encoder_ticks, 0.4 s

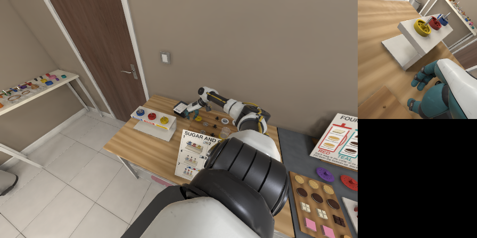R joints -2 67 72 101 -61 -65, 369 -579 127, 1 0 -100, 81 59 0, 23, tips 15 28 124, 23 65 125, 6 66 125, -10 40 66, -21 39 60. Torso joints 455. Base. Head -49 47. Camera 43 -67 757, 45 -51 -73, -75 -66 0
2030,2807,2863,3200,1351,1313,23,15,28,124,23,65,125,6,66,125,-10,40,66,-21,39,60,455,0,0,2048,1491,2581

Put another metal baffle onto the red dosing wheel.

1946,2822,2743,3349,1295,1025,23,15,28,124,23,65,125,6,66,125,-10,40,66,-21,39,59,455,0,0,2048,1491,2581
